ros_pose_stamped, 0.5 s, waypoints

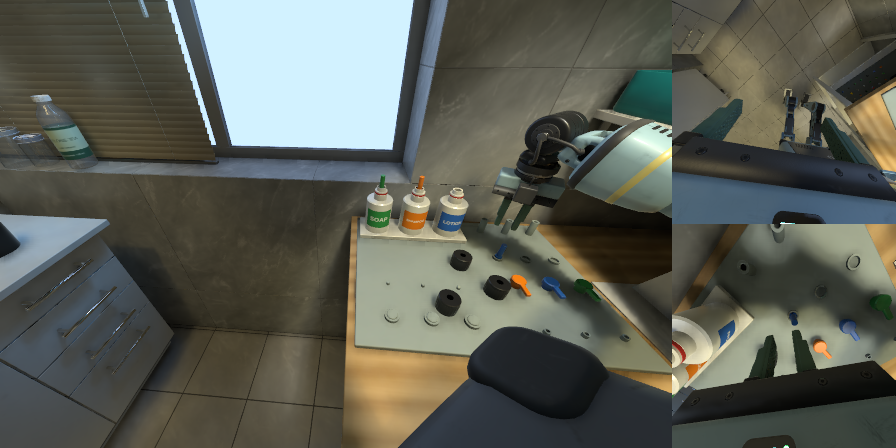R 371 -639 124, 1 -3 -100, -93 -38 0, 24. L 362 236 351, 0 0 -100, 0 -100 0, 110. Base. Head -33 36. Camera 209 -47 456, 68 -44 -59, -54 -84 0
right_pose: {position: {x: 0.3708, y: -0.6394, z: 0.1235}, orientation: {x: 0.830, y: -0.557, z: 0.015, w: 0.009}}
right_gripper: {position: 0.0238}
left_pose: {position: {x: 0.3623, y: 0.2357, z: 0.3506}, orientation: {x: 1.000, y: 0.001, z: 0.000, w: 0.001}}
left_gripper: {position: 0.1100}
base: {forward: 0.0000, left: 0.0000, turn_left: 0.000}
head: {pan: -0.574, tilt: 0.637}

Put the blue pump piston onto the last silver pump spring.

right_pose: {position: {x: 0.3549, y: -0.6481, z: 0.0945}, orientation: {x: 0.830, y: -0.558, z: 0.002, w: 0.001}}
left_pose: {position: {x: 0.3624, y: 0.2358, z: 0.3505}, orientation: {x: 1.000, y: 0.001, z: 0.000, w: 0.000}}
base: {forward: -0.0003, left: -0.0001, turn_left: 0.000}
